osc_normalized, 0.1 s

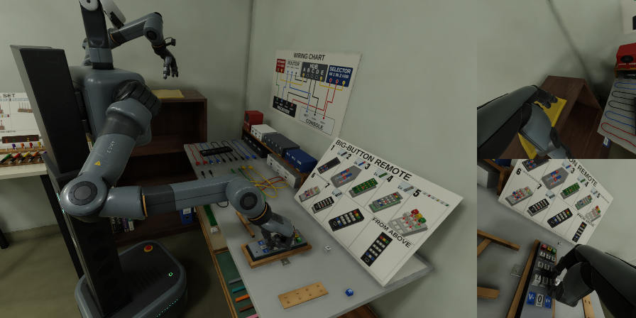R 215 -646 45, 3 -2 -100, 73 -68 3, 2, tips 16 32 124, 25 58 125, 6 44 72, -13 40 64. L 428 216 411, 0 0 -100, -82 -57 0, 96, tips 17 13 122, 29 -106 123, 6 -107 125, -18 -107 121. Camera -232 -870 555, 67 59 -44, 68 -73 6

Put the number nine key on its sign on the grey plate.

[0.000, 0.000, 0.000, 0.000, 0.000, 0.000, 0.92, -0.001, -0.010, 0.001, 0.000, 0.007, 0.001, 0.000, 0.000, 0.000, 0.000, 0.000, 0.000, 0.000, 0.000, 0.000, 0.000, 0.000, 0.000, -1.00, 0.000, 0.000, 0.000, 0.000, 0.000, 0.000, 0.000, 0.000, 0.000, 0.000, 0.000, 0.000]
